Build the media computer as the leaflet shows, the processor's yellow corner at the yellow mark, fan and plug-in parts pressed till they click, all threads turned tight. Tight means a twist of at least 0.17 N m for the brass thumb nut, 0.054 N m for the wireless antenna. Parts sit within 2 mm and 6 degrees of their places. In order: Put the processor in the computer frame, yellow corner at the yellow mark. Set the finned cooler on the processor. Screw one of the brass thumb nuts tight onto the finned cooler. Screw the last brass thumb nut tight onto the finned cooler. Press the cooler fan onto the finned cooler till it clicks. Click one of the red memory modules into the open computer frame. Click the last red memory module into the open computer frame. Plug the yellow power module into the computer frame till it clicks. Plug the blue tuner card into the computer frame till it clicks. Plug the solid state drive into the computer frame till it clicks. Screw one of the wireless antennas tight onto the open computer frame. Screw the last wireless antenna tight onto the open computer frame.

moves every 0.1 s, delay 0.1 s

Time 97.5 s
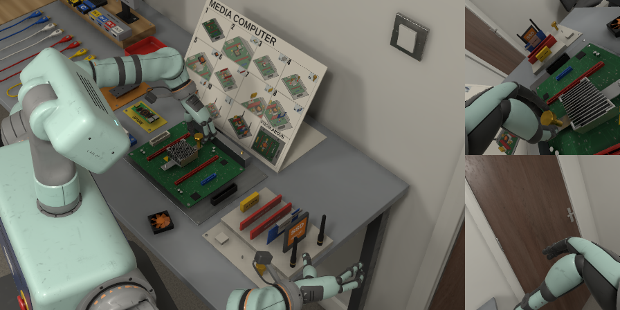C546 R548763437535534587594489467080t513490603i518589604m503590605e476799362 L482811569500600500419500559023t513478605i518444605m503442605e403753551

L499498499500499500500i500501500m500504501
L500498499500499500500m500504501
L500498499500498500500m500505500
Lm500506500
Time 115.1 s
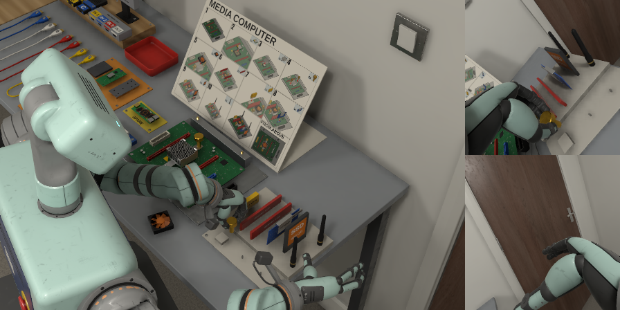C546 R548763437535534587594489467080t513490603i518589604m503590605e476799362 L501805497501600499422500438017t513475604i517446605m503446605e423790518

L474497532500481500500e477506493
L474498532500481500500e479506492
L474498533501482501500e481505492
L475497532501482501500e483504491
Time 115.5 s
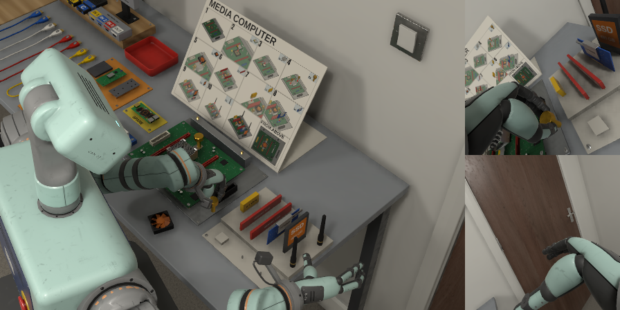C546 R548763437535534587594489467080t513490603i518589604m503590605e476799362 L492804510501600499439500421017t513475604i517446605m503446605e413792516

L475497532501481500500e485504491
L474497532501481500500e486503491
L474497532501482501500e489503491
L474497532500482501500t499491498e491503491
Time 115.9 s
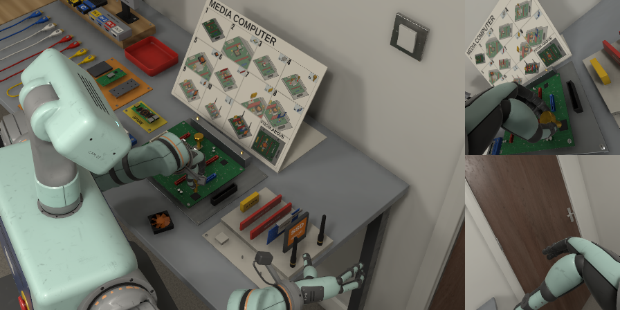C546 R548763437535534587594489467080t513490603i518589604m503590605e477799362 L481804524501600499463500407017t513475604i517446605m503446605e405794512

L475498532500482500500e493503492
L475499532501482500500e494502494
L475501531501482501500e495501497
L476503529501483501500e494499500
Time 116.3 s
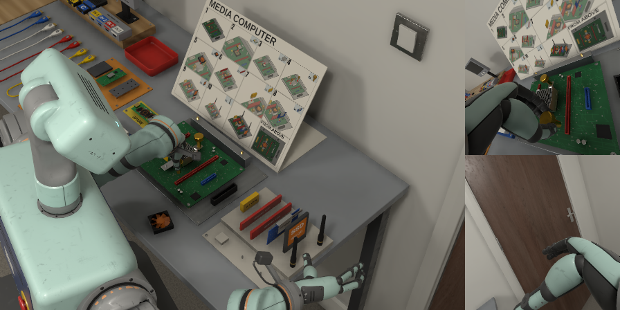C546 R548763437535534587594489467080t513490603i518589604m503590605e477799362 L471803539501600499489499401017t512476604i517446605m503446605e402795509

L482507522501487500500e492498503
L489509513500492500500e491497504
L494506505500496500500t500492498i500504499
Lt500494498i500503499m500503499
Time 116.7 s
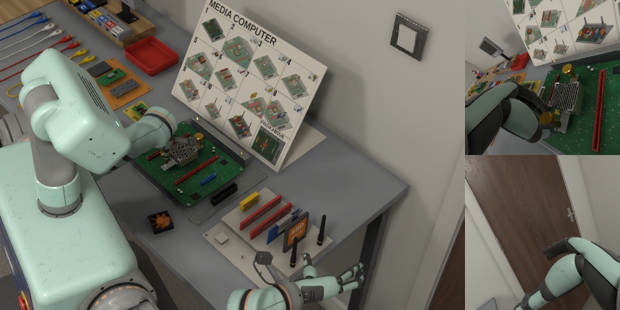C546 R548763437535535587594489467080t513490603i518589604m503590605e477799362 L462807550501600499512499401017t512476604i517446605m503446605e399794510

hold
hold
hold
hold
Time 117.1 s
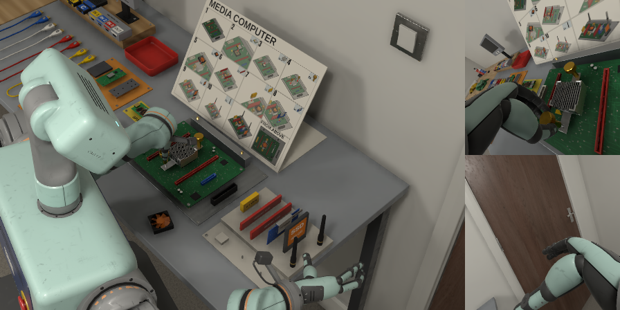C546 R548763437535534587594489467080t513490603i518589604m503590605e476799362 L462807551501600500513500401017t512476604i517446605m503446605e398794510

L500498499
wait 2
L500500499501500501500
L500502498501500502500
L500503498
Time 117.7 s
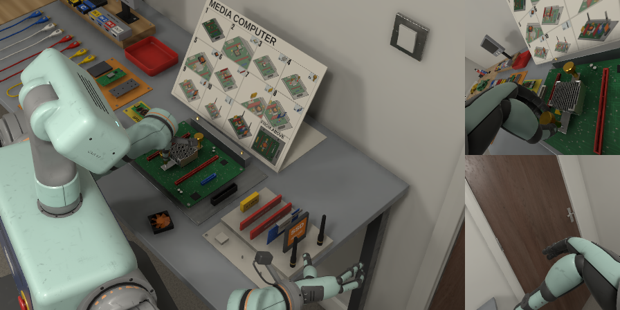C546 R548763437535534587594489467080t513490603i518589604m503590605e477799362 L462807551500600500513500401017t512476604i517446605m503446605e398794510

L500503499
L499504500
L499504499
hold
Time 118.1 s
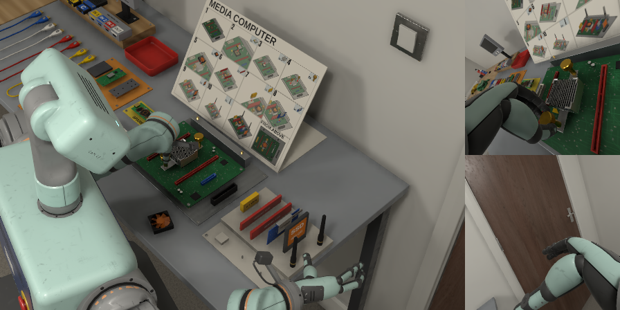C546 R548763437535534587594489467080t513490603i518589604m503590605e477799362 L462810551499600501513501401017t512476604i517446605m503446605e398793511

hold
hold
L499498500500523499500
L498498500499547499500t500493499m501504499
L497498499499555500500t500491498i500503500
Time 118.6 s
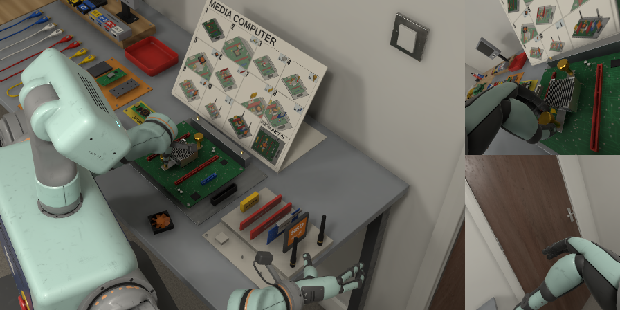C546 R549763437535534587594489467080t513490603i518589604m503590605e477799362 L462810551500600501499501400017t512476604i517447604m503446605e391789517

L497498499499556500500t499489497i500504499
L498498499499557500500t498489497i500505499m500505498
L499499499499556500500i500506498
L499499499499552499500
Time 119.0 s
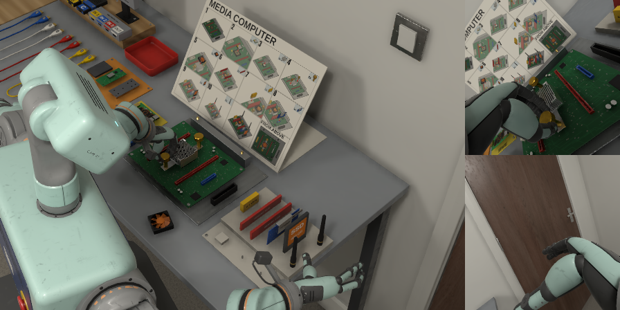C546 R548763437535534587594489467080t513490603i518589604m503590605e476799362 L462810550499600500432499426016t514475604i518446605m504446605e370760535

L499498498499548499500
L499498499500544499500
L499498502500539500500t500492498i499503499
L500498502500537500500t501490497i499504499
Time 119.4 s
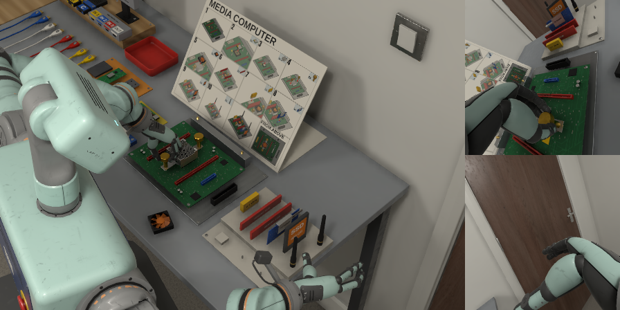C546 R548763438535535587594489467080t513490603i518589604m503590605e476799362 L461811550499600500400499502016t512475604i518447604m503446605e374734547

L500498501500543499500t499490497i499505499e510527501
L500498500499551499500
L500498500499556500500t497490497
L501498499500557500500
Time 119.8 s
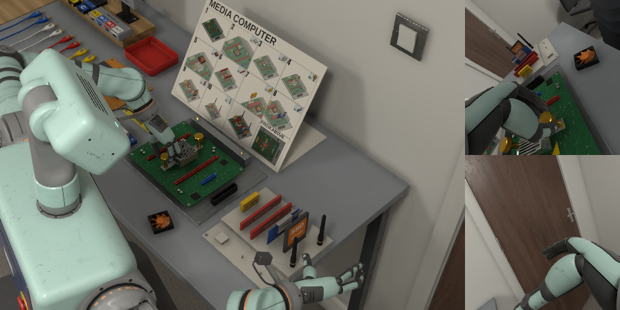C546 R548763437535534587594489467080t513490603i518589604m503590605e477799362 L461810550500600500421500562016t514475604i518446605m503446605e380740548

L501498499500557500500
L501498499501556500500
L501498499501541501500t498495499i500502499m500502499
L501498498501518501500t500499500i500499500m500499500
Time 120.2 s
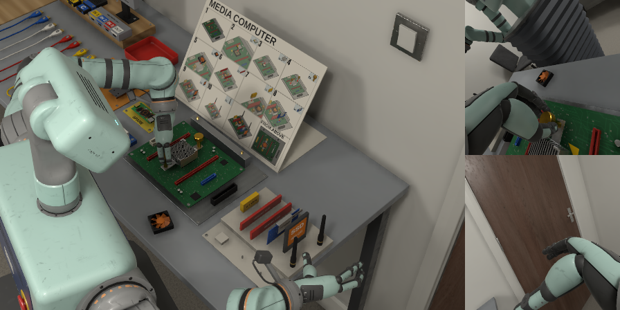C546 R548763438535535587594489467080t513490603i518589604m503590605e477799362 L461810550501600500494500600016t514475604i518447605m503447605e397748552

L501498498501489501500t500501500i500499500
L500498498501463500500t499501500i500498500m500498500
L499499498500450500500t499502500i500498500m500497500
L499499499500446500500i500497500m500497500
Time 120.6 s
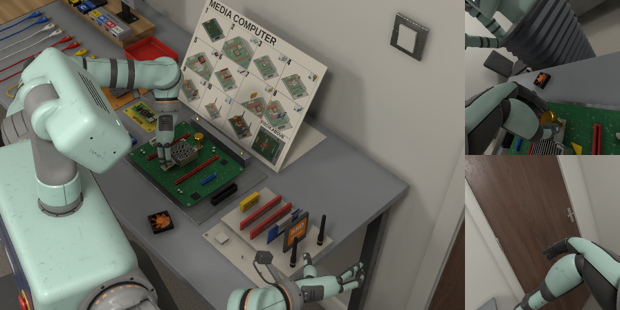C546 R548763437535535587594489467080t513490603i518589604m503590605e476799362 L461810550500600500483500599020t515478605i518445605m503445605e394747552

L500499499501445500500t500501499i500499500
L500499499501445500500i500499500m500498500
L500499499501449499500t499501500i500499500m500498500
L500498499501456499500
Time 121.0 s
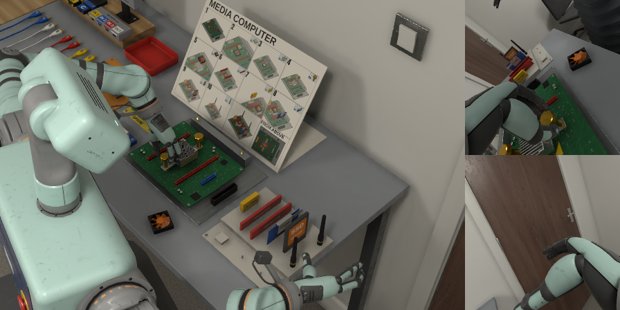C546 R548762437535534587594489467080t513490603i518589604m503590605e476799362 L461810550499600501422499563024t514479604i518443605m503443605e379739548

L500498498500461499500e493480499
L501499495499462499500t499501500i500499500e483518488
L501498496500458499500e475553475
L499498501501452499500e482564470
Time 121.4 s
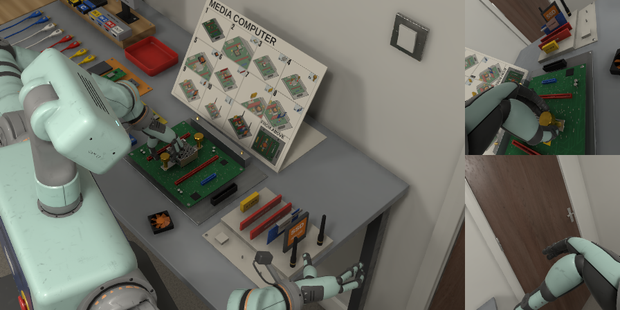C546 R548763437535535587594489467080t513490603i518589604m503590605e477799362 L461811550499600500400499502026t513480604i518442605m503441605e373735546

L499497502502448500500
L500497501501445500500
L501498501501444500500e528565472
L500498500501444501500t500496500i500503500m501504500
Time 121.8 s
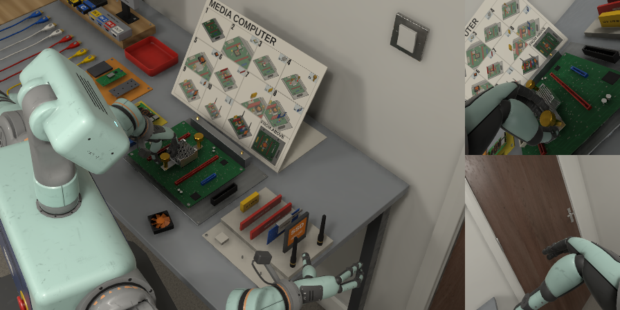C546 R548762437535534587594488467080t513490603i518589604m503590605e477799362 L461810550500600499432499427027t513481604i518441605m503441605e371762534

L500498499501444501500m501505500
L500499498501453501500t500496500i500504500m500505500
L501498497501475502500t500501500i500503500m500505500
L501499498501492502500i500503500m500505500
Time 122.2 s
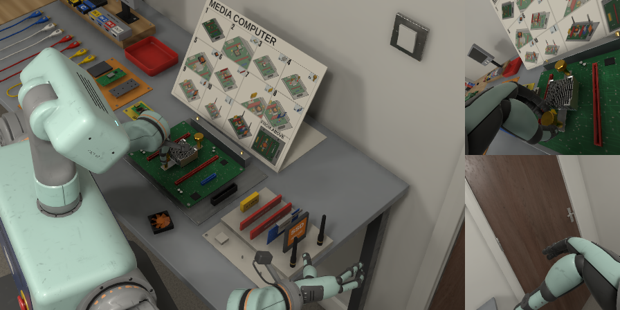C546 R548763437535535587594489467080t513490603i518589604m503590605e476799362 L461810551502600500505499400021t512479604i518444605m504445605e391788517

L500499499500498501500t501500500i500500501m500501500
L499499499500508500500t501495499i500501500m500501499
L500499499500530500500t501490498i499504498m500502498
L499499499500548501500t501488497i499507497m500504498
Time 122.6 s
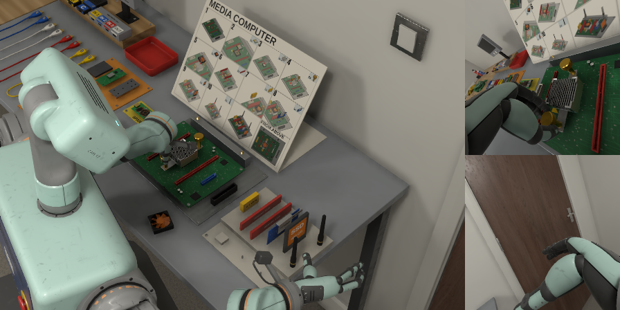C546 R548763437535534587594489467080t513490603i518589604m503590605e476799362 L462810551500600500511500401020t513479604i518445606m503447606e393790516

L498499499500555500500i500505498
L499499498499557500500t499489497i500505499m500504499
L499498498499557500500
L499498499499555500500t497491498
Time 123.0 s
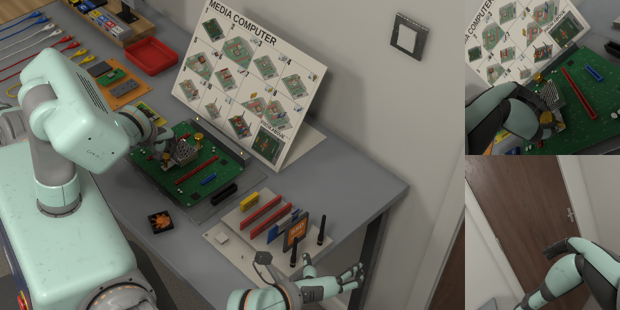C546 R548763437535534587594489467080t513490603i518589604m503590605e476799362 L462811550499600500436500423016t515475604i518446605m503447605e372763534

L499499498499550499500i500506498m501505498
L500499498499545499500
L499498500499541500500
L499498502500537500500
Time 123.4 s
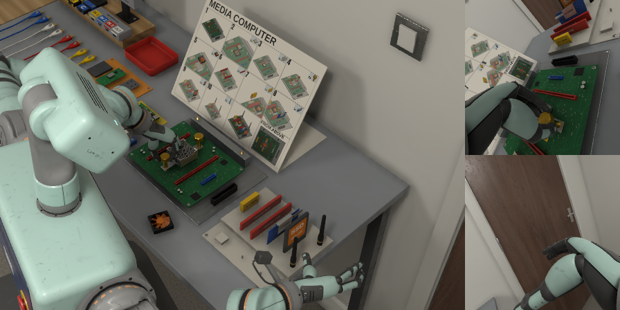C546 R548763437535534587594489467080t513490603i518589604m503590605e476799362 L461811549499600500401499490016t512475604i518448604m503446605e373735546

L500498502501535499500e506512502
L500498501500541499500
L500498500499550500500
L500498500499555500500
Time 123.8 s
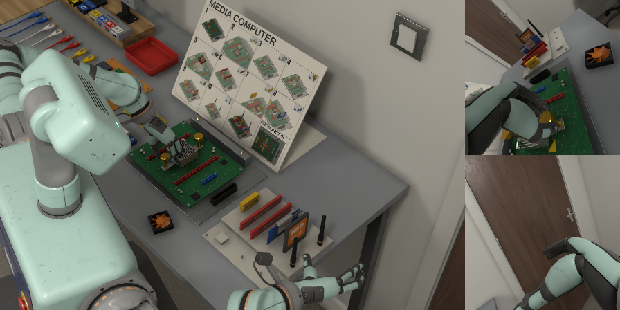C546 R548763437535534587594489467080t513490603i518589604m503590605e477799362 L461811550499600501407499537016t514475604i518447604m503446605e378735548

L501498499499556500500
L501498499499557500500
L501498499500557500500
L501498499500542500500
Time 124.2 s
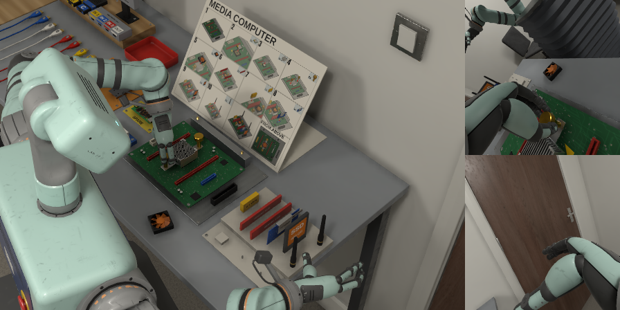C546 R548763438535535587594489467080t513490603i518589604m503590605e477799362 L461811550500600500474500597016t514475604i518447604m503446605e392746552

L501497498500519500500
L501498498500505500500
hold
Lt497491497i499504499
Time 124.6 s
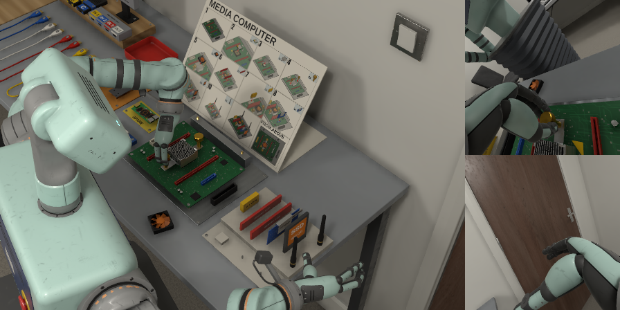C546 R548763437535535587594489467080t513490603i518589604m503590605e477799362 L461811551500600500511500599016t514475604i518447604m504447605e400748553

L501498498t499496499i500502500m500503499
L501498498500499500500t501500500i501500500m500499500
L501498498500484500500t500501500i500499500
L500499498500462500500t499501500i500498500m500498500
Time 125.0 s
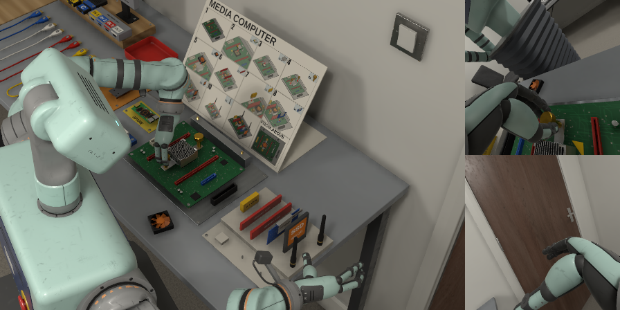C546 R548763437535535587594489467080t513490603i518589604m503590605e477799362 L461811550500600500507500600018t515477604i519446605m503446605e400748553

L500499498500449500500t499502500i500498500m500497500
L499498498500446499500i500498500
L500497499501445499500t500501500
L500498500501445500500m500498500e469471493
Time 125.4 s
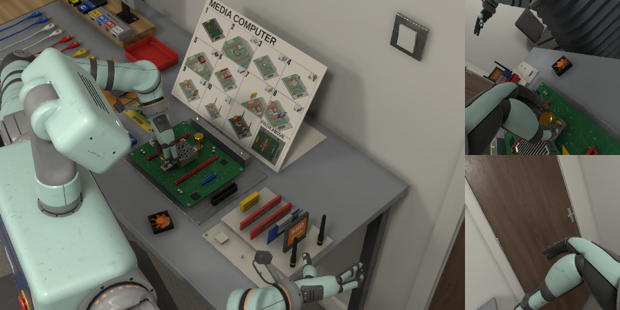C546 R548762437535534587594489467080t513490603i518589604m503590605e477799362 L461811550499600500437499578023t514479604i519444605m503443605e386744550

L500498499500450499500i499499500m500498500
L501498499500459499500t499501500i499499500
L500499498500464499500
L501499496500465499500i500499500e488506493
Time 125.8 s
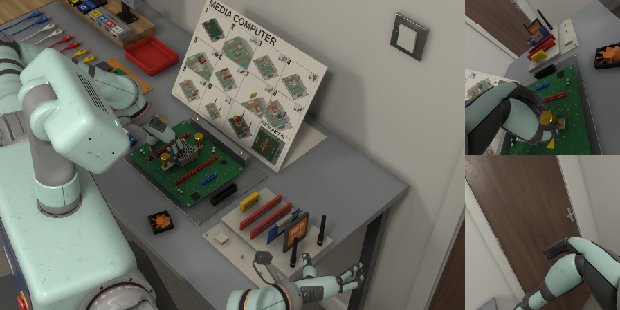C546 R548763437535534587594489467080t513490603i518589604m503590605e477799362 L461811551498600500402498518025t513480604i518443605m503441605e377731549

L501498496500462499500e474546479
L499497500501456499500e476562472
L498497503501450500500
L500498502501446500500i500499501
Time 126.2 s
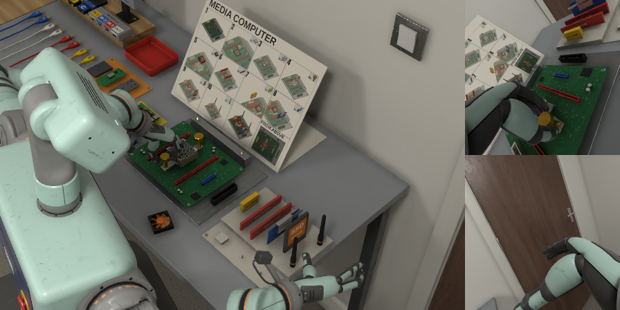C546 R548762437535534587594489467080t513490603i518589604m503590605e476799362 L461811550499600499409499459026t513480604i518442605m503441605e370744542

L501498501502444500500
L501498500502444501500t500498500i500501500m500502500
L501498500501444501500t500495500i500506500m500505500e549570463
L501498499501447501500
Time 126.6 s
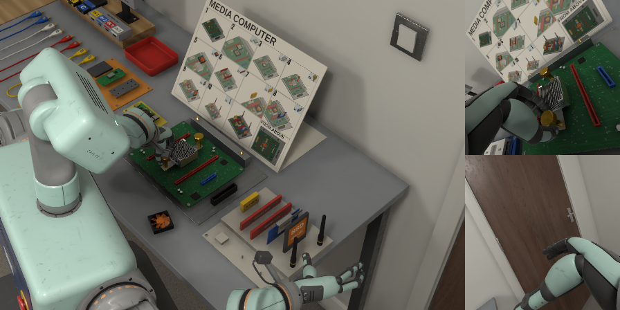C546 R548763437535535587594489467080t513490603i518589604m503590605e476799362 L461810551501600499471500404025t513479604i518442605m503442605e377771531

L500498498501465501500t500501500i500505500m500505500
L501499497501487502500t501500500i500506500m500505500
L500499499500497502500i500501500m500505500
L499499499500502501500t500496499i500504498m500501499
